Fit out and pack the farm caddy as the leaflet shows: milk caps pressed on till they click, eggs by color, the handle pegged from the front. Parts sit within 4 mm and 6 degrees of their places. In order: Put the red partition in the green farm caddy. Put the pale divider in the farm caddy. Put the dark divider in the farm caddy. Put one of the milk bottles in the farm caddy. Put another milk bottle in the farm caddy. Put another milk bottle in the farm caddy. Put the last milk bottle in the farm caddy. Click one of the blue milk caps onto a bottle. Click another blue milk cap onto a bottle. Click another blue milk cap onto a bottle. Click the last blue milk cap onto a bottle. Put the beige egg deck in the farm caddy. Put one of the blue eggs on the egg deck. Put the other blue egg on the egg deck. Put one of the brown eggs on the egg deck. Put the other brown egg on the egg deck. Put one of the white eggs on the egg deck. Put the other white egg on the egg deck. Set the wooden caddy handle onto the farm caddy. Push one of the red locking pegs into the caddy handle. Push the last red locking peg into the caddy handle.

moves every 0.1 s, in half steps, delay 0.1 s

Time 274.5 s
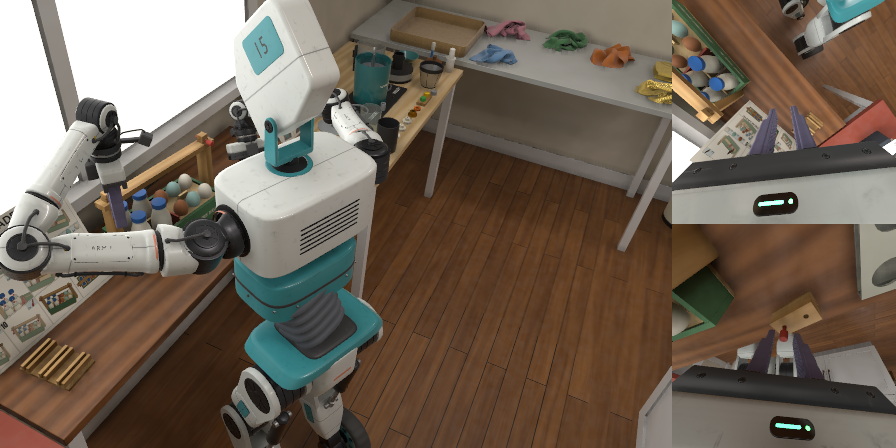C540 R460780616522587455590500543034e515702625 L395716506500600500546500411026e377681440

hold
hold
R500500500500500500466
hold
hold
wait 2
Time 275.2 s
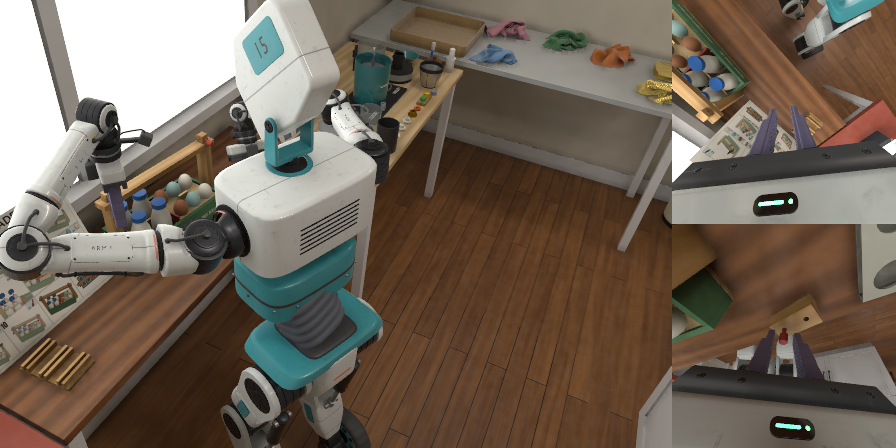C540 R460781616521587456590500543015e515702625 L395716506500600500546500411026e377681440

hold
hold
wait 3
R500482500
R500462500
R496436499503500503500
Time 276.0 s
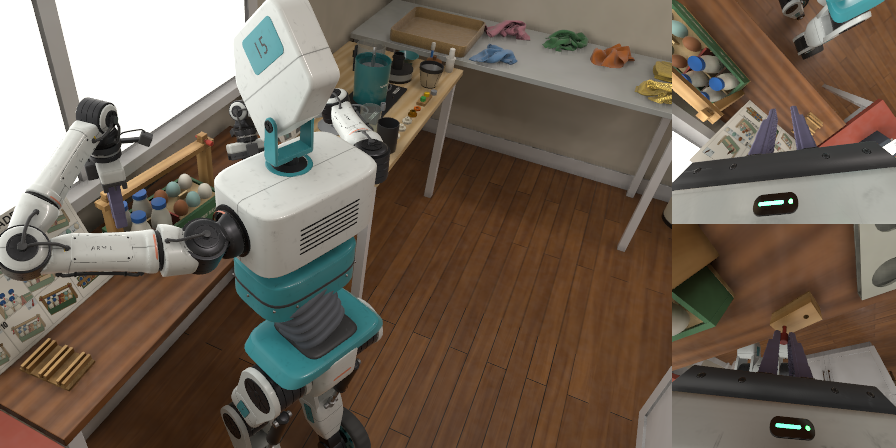C540 R460777616521587456590500544014e516700625 L395716506500600500546500411026e377681440

R493416496507500504500
R480416487520500511500e522436503
R467428480535500516500e525432499
R457438472548500523500
R446446467555500529500
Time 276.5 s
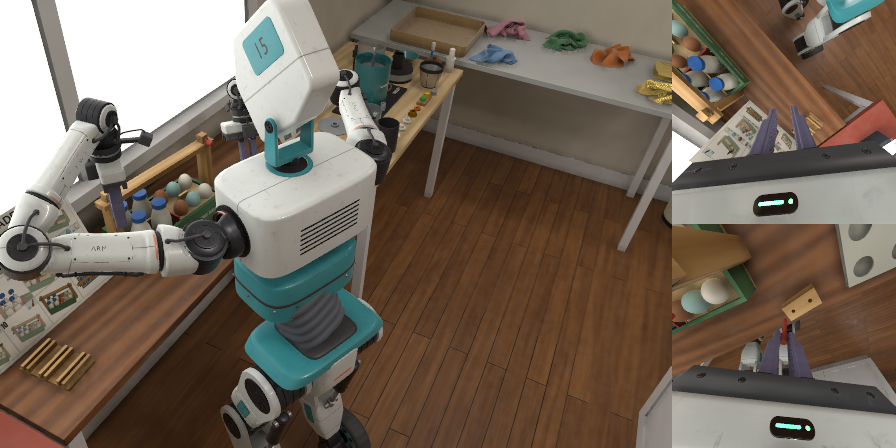C540 R455758613512596476590500543014e521687626 L395717506500600500546500411026e377681441

R444448467559498530500
R442446467559498530500
R442444467559500530500
R444442465559500530500
R444440465559500530500
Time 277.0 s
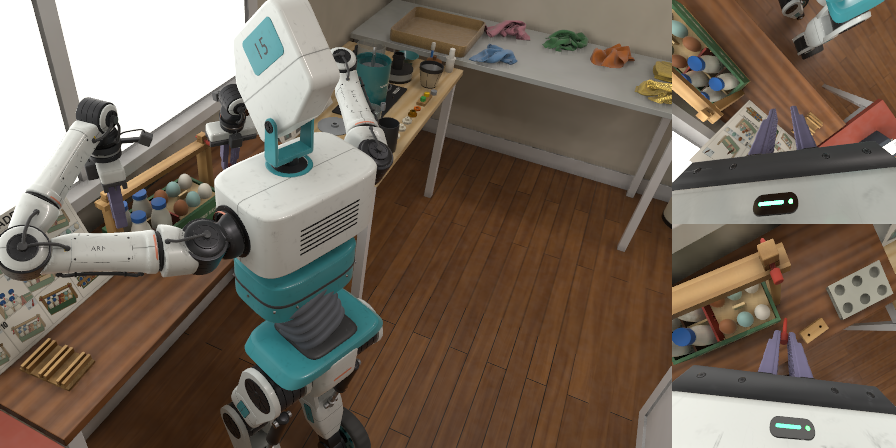C540 R438740603481591538590500545014e513666617 L395716506500600500546500411026e377681441

R444438465559500531500
R449438464557500529500e414446417
R454442465552500526500e419458412
R467456474538500521500e440476431
R479472485524500513500
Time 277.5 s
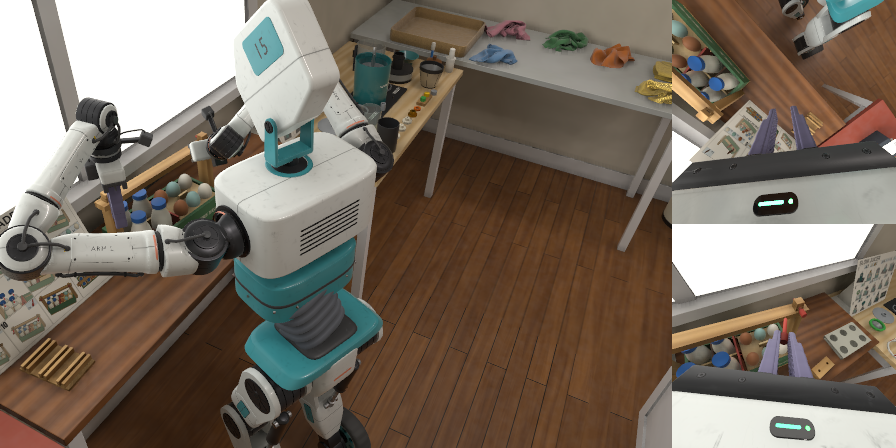C540 R425725593462555575589501545014e491654596 L395716506500600500546500411026e377681441

R491488496511500507500
R496498499504500501500
hold
R500500500
B500500501
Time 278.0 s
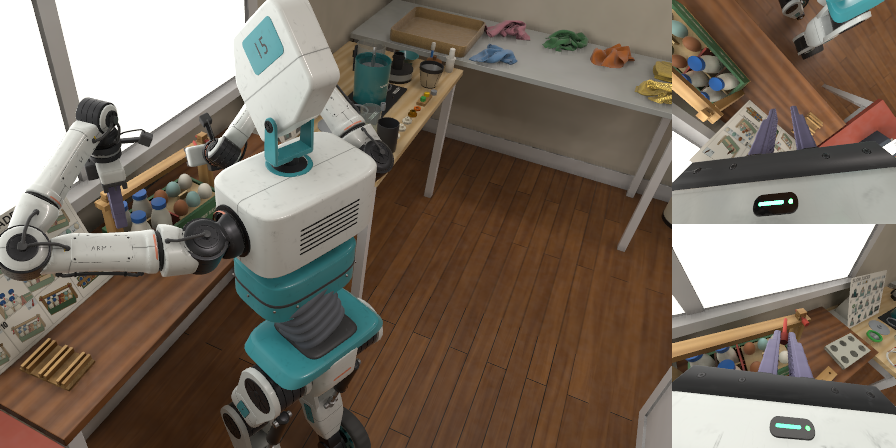C540 R423723593461549578589501545014e489653593 L395717506500600500546500411026e377681441

B500500508
B500500520
R498500498 B500500535
L498500498 B500500548
B500500558
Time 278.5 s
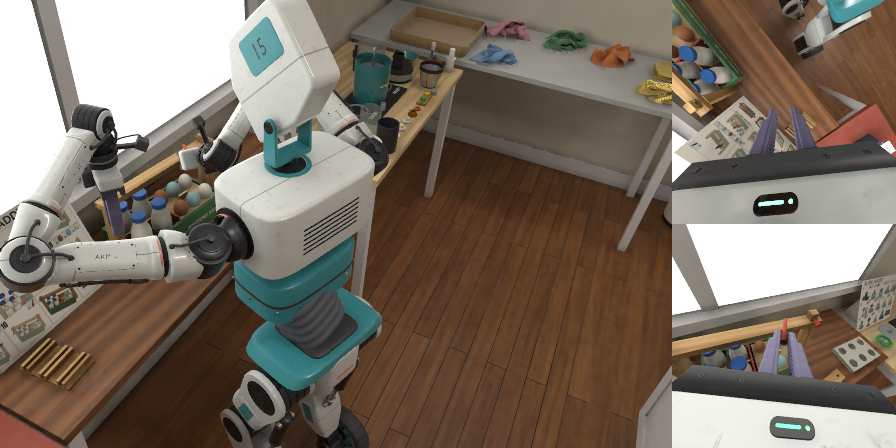C540 R414723584453550573584501554014e479653592 L395716496500600500554500416026e384681428

R500500498 L500500498 B500500565
B500500569
R498498498500498500500 B500500571
B500500569
R500500500 B500500563
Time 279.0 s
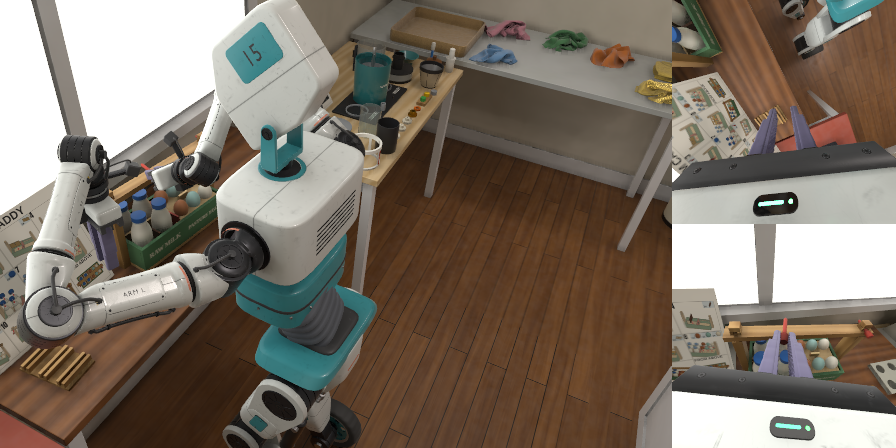C540 R395723558435550558567500574014e456653583 L399716468500600500575500433026e407681400

B500500555
R502500502 B500500544
B500500532
B500500518
R500500502 L500500502
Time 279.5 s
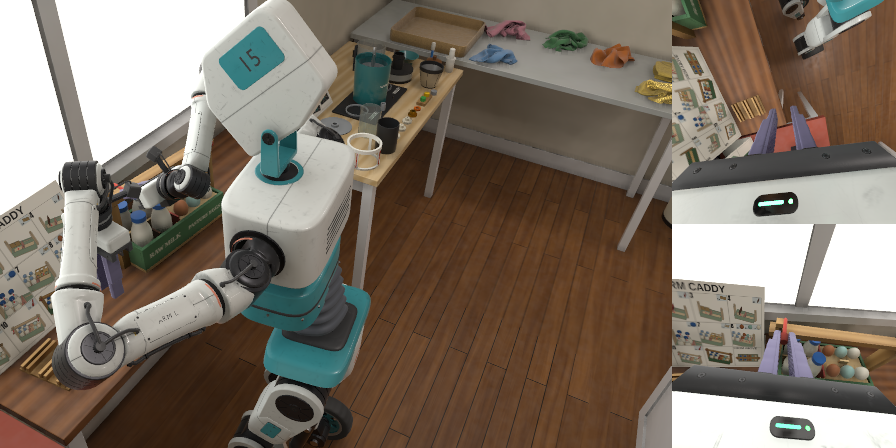C540 R387723542427550547555500584014e444653575 L406716453500600500584501445026e423681387

hold
L500500502
hold
R500500500500502500500
hold
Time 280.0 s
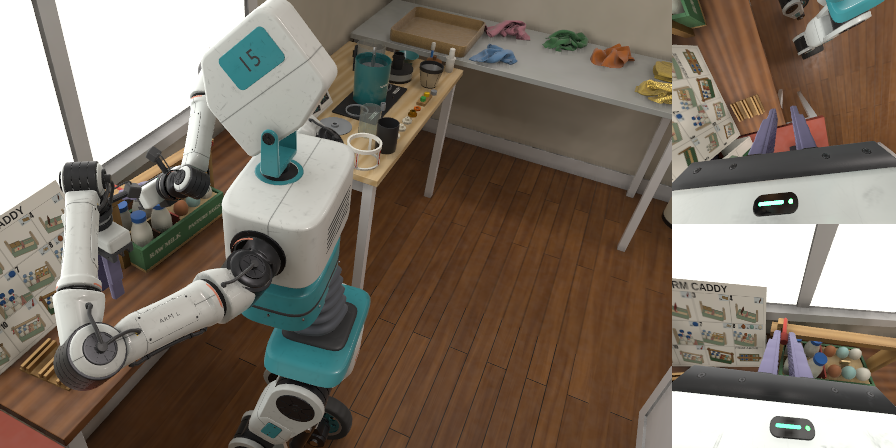C540 R387723542427550548555501583014e444653575 L405716453500600500584500445026e423681387

hold
R500512498
R500524498
R498538498502498500500
R499546496
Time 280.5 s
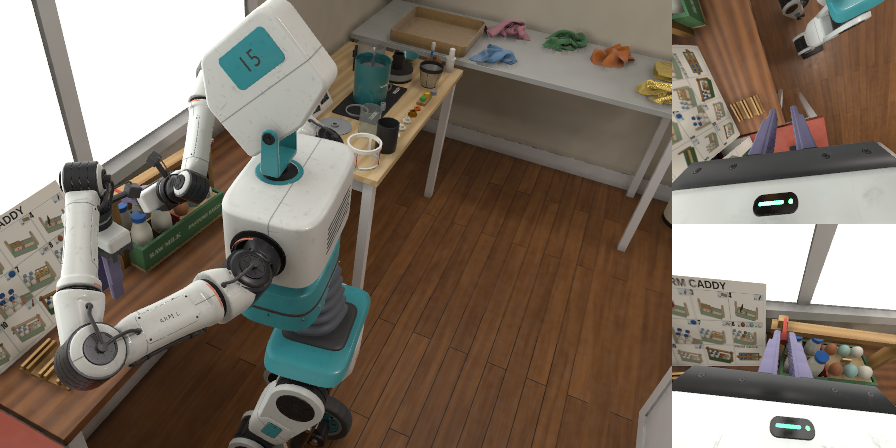C540 R387727542427549548555501583014e443655574 L405716453500600500584500445026e423681387

R501540496
R502530500
R500516500
hold
hold
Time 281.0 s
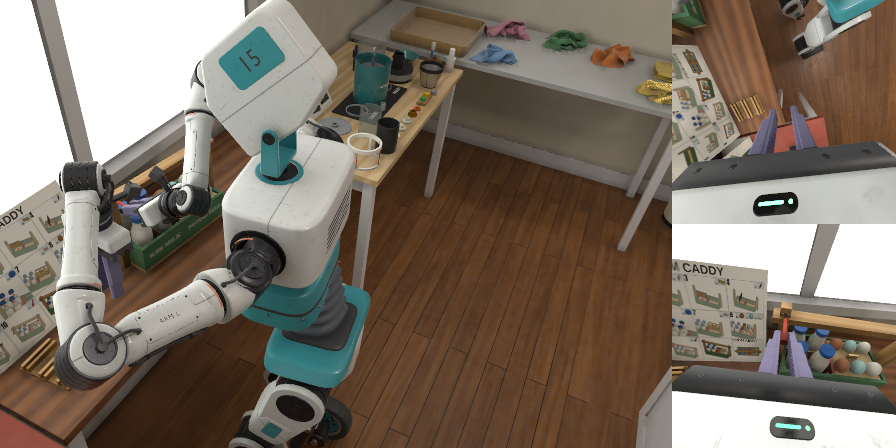C540 R387735541427549548555500584014e439660571 L405716453500600500584500445026e423681387

hold
R496502501
R491502504498500498500
R490504508
R490504508
R488502508
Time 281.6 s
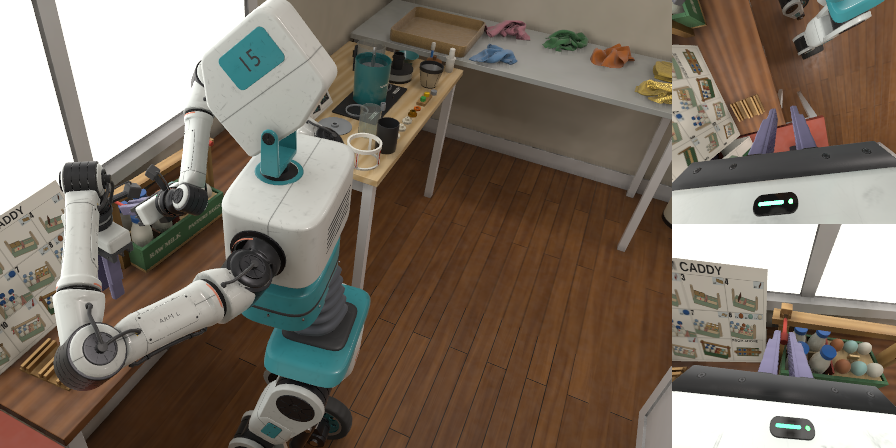C540 R386736542428550547555500584014e439660573 L405716453500600500584500445026e423681387

R486500507
R483502511
R480500514
R476500515
R476500515
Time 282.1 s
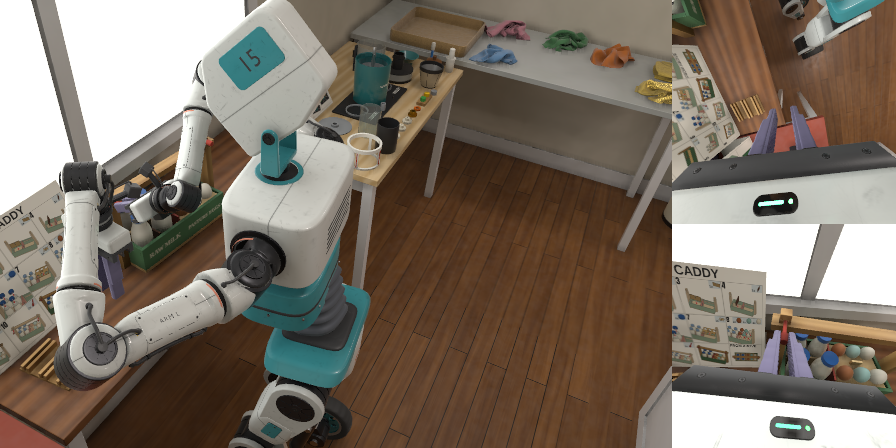C540 R381736545428550547555500584014e439661575 L405716453500600500584500445026e423681387

R478500516e504496509
R481500512
R488500508
hold
hold
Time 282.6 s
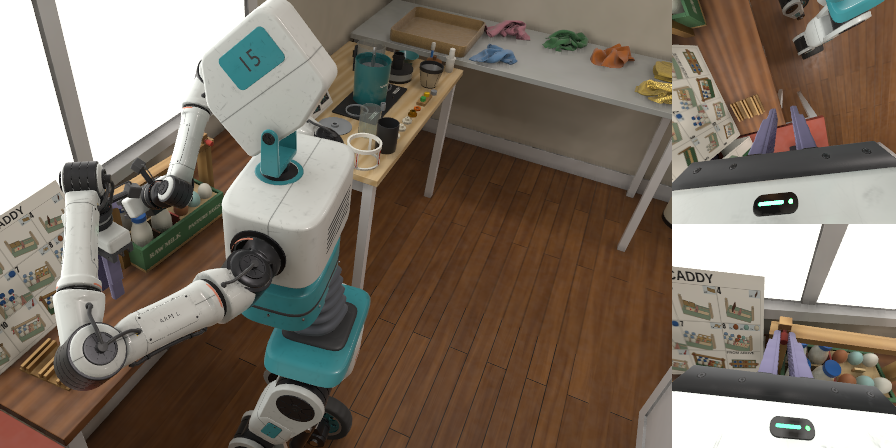C540 R376736548428550547555500584014e440661578 L405716453500600500584500445026e423681387

hold
R502500500500500500516
hold
R500500500
hold
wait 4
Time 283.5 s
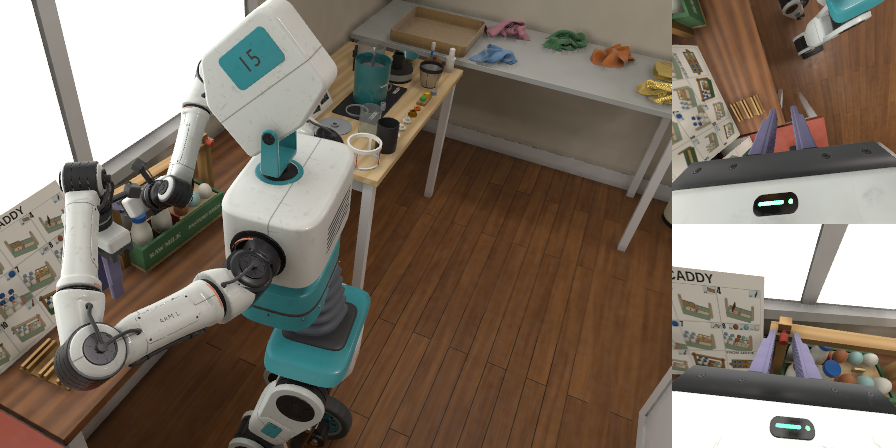C540 R376736548428550547555500584030e440661578 L405716453500600500584500445026e423681387

R512492490
R527482481
R543470473
R553462467
R557460464
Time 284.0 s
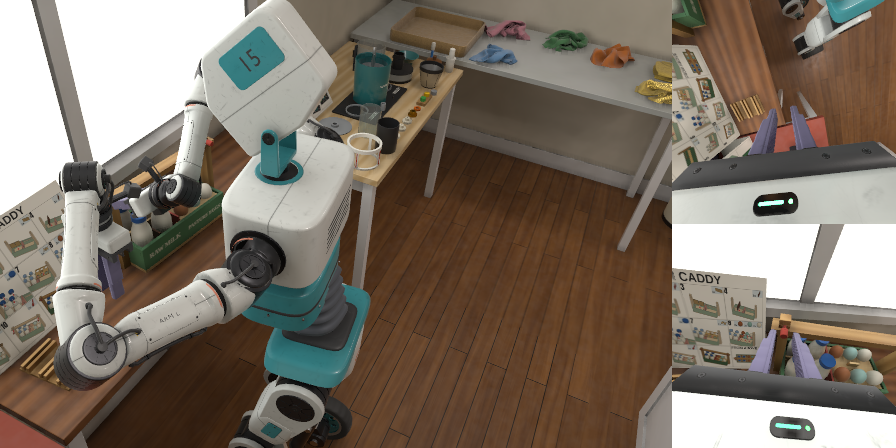C540 R385729543427550547554500584030e442657575 L405716453500600500584500445026e423681387

R555462465e514472474
R533476479
hold
hold
hold
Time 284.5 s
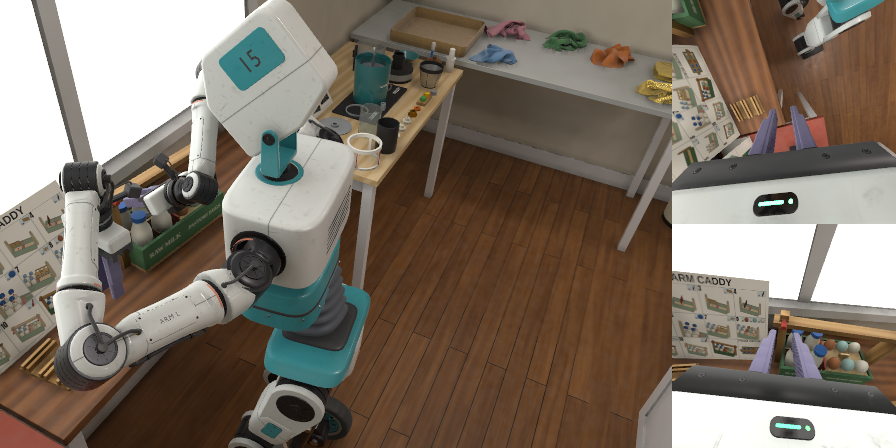C540 R392724538428550547555500584030e443653571 L405716453500600500584500445026e423681387

hold
hold
hold
hold
hold
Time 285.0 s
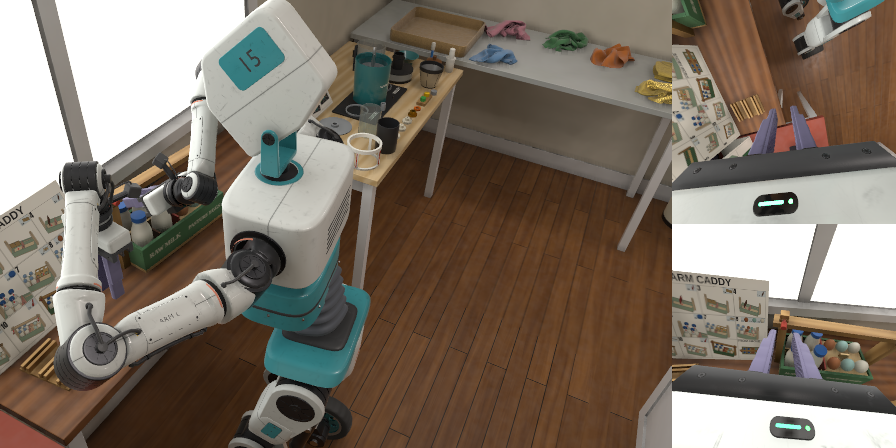C540 R392724538428550547555500584030e443653571 L405716453500600500584500445026e423681387

hold
hold
hold
hold
hold
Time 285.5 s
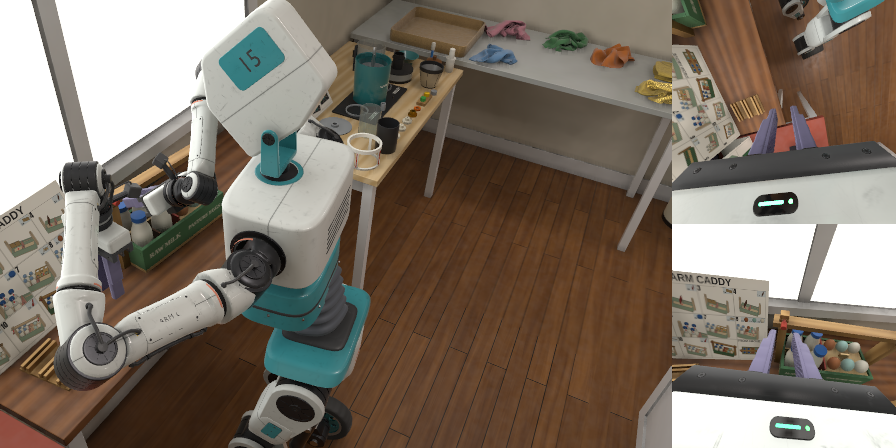C540 R392724538428550547555500584030e443653571 L405716453500600500584500445026e423681387

done
